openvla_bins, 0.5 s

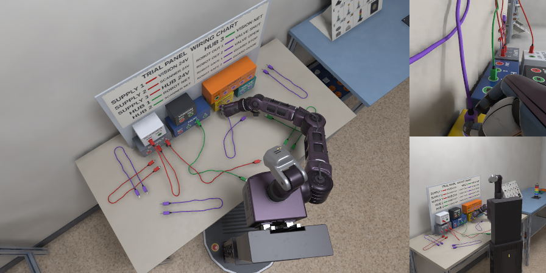R 93 -138 1439, -45 -27 85, -77 59 -23, 2, tips 15 29 104, 13 50 105, 5 38 53, -9 36 47, -18 35 43. Base. Camera 1322, -1 -38 -92

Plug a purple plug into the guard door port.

123 122 130 134 131 115 1 128 129 127 128 127 127 128 128 128 128 128 128 128 128 128 128 128 128
